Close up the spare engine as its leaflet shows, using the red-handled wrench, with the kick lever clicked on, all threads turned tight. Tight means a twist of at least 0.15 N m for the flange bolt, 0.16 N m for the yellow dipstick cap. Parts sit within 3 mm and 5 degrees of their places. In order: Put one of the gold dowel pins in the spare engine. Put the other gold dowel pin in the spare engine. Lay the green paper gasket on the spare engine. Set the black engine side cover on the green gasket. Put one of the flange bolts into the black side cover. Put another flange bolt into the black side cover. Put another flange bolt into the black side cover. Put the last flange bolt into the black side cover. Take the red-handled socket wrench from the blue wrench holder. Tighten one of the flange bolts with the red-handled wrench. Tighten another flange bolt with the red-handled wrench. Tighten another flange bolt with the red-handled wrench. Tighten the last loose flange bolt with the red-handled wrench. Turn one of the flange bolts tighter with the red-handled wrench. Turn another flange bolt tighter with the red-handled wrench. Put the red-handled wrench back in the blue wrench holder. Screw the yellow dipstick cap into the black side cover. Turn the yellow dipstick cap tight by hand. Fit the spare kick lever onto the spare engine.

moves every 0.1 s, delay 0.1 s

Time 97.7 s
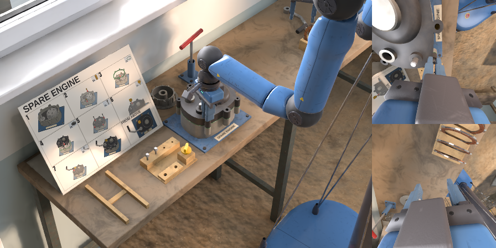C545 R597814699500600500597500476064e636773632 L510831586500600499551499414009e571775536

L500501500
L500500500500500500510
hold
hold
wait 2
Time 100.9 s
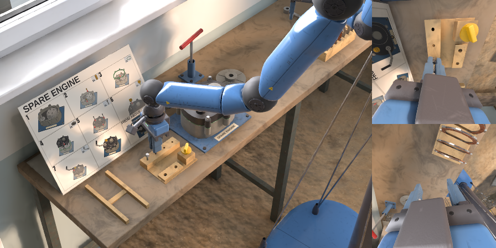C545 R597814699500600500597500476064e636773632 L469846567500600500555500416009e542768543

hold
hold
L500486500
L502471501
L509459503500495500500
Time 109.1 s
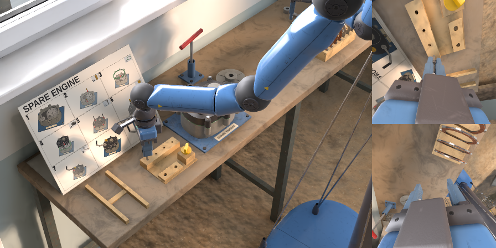C545 R597814699500600500597500476064e636773632 L462842561500600500527500404009e538766542

L513475525500506500500
L518478536500508500500
L521480543500509499500
L523481546500509499500
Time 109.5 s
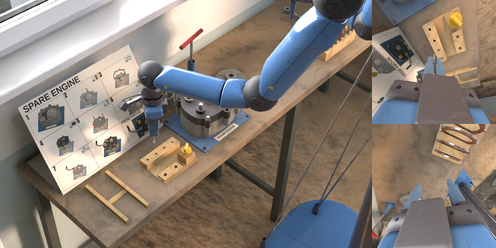C545 R597814699500600500597500476064e636773632 L469831573499600500518500402009e543768544

L523482546501509500500
L523483546501509500500
L523483545500509499500
L520486539500507499500
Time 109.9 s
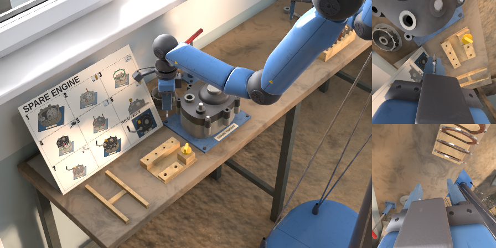C545 R597814699500600500597500476064e636773632 L479823594500600500504500400009e546768550

L516489532500506500500
L513490527501506500500
L511491524501505500500
L507495514
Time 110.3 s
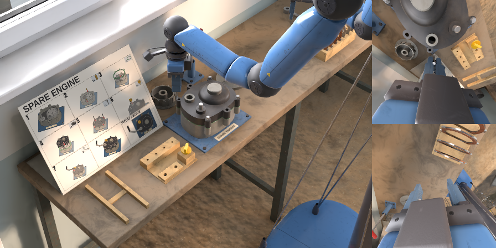C545 R597814699500600500597500476064e636773632 L485818608500600500494500400009e547766557

L503499504
hold
hold
hold
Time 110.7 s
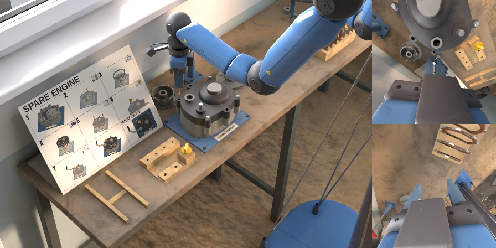C545 R597814699500600500597500476064e636773632 L487817611500600500493500400009e547766558

hold
L500506500
L500513500
L500515500
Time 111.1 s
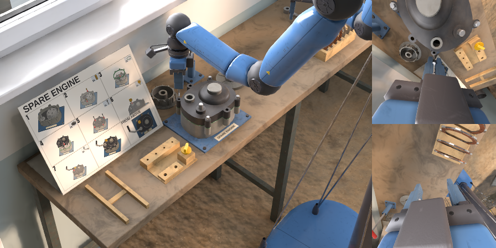C545 R597814699500600500597500476064e636773632 L487819611500600500493500400009e547766558

L500514499501500501500
L500518499
L500521500
L500517500
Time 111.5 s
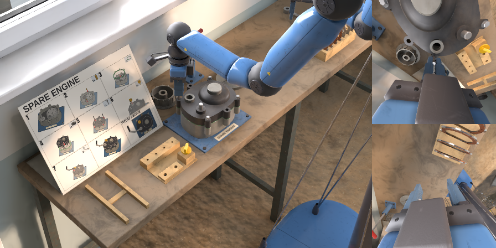C545 R597814699500600500597500476064e636773632 L487827610499600501493501400009e547766558

L500510500
L500505500
hold
hold
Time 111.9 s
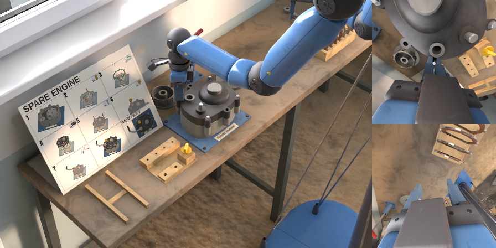C545 R597814699500600500597500476064e636773632 L487831611499600501493501400009e547766558

hold
L500500500
L500499500500500500510
hold
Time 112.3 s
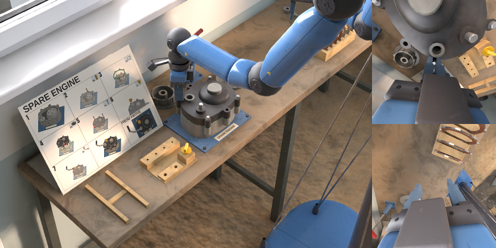C545 R597814699500600500597500476064e636773632 L487831611499600501493501400009e547766558

hold
hold
hold
hold
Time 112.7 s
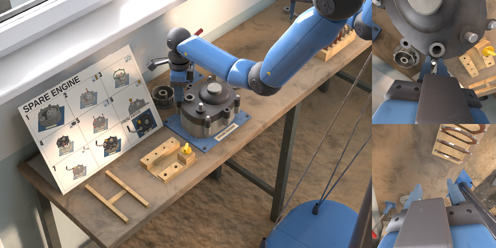C545 R597814699500600500597500476064e636773632 L487831611499600501493501400019e547766558

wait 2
L500493500
L500486498500498500500
L500483488500487500500
L499483476500474500500
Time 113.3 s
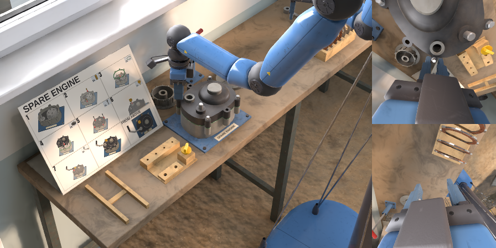C545 R597814699500600500597500476064e636773632 L486828610499600501494501400019e547766557

L499485465500464499500
L499487457500458499500
L498488453499455500500
L498489453499455500500
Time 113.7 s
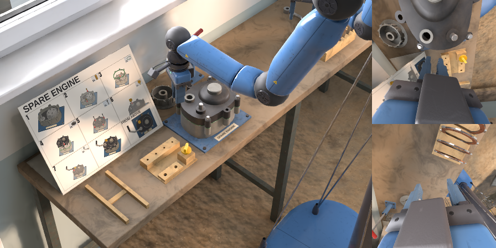C545 R597814699500600500597500476064e636773632 L486821596499600501545501411019e552770550

L498491453500455499500
L498492454500456499500
L498493461499462500500
L499494468499469500500
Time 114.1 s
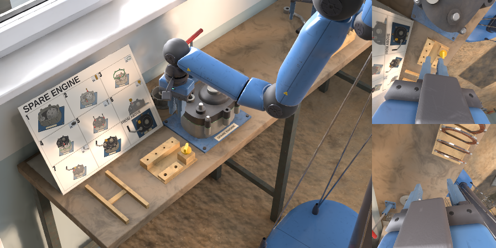C545 R597814699500600500597500476064e636773632 L486817575500600501592500460019e557773541

L499495472500473500500
L499496476500476500500
L499497486500486499500
hold
